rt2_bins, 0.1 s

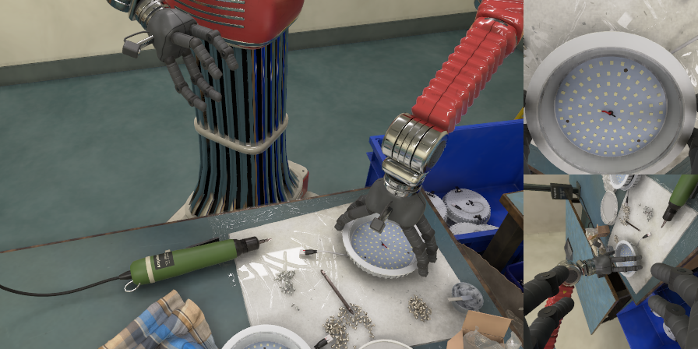R 398 239 271, 15 86 -48, -8 -48 -88, 79, tips 18 -48 147, 18 47 147, -18 47 147, -18 -47 147. L 359 573 23, 3 1 -100, -8 -100 -1, 126, tips 18 83 141, 18 -84 141, -18 -85 140, -18 84 141. Camera 886 648 689, -59 -38 -71, -54 84 -1

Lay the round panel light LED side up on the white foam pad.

0 128 128 128 128 128 128 95 128 128 128 128 128 128 128 128 128 128 128 128 128 128 132 128 128 128 0 128 129 128 128 127 127 128 127 127 128 129 127
